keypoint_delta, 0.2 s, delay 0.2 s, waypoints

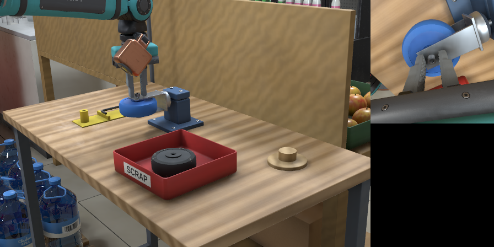R -139 362 1270, 0 100 0, 93 0 36, 22. Camera 481, -1 34 94, 100 4 0

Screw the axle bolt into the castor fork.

R500499500534501474465501527
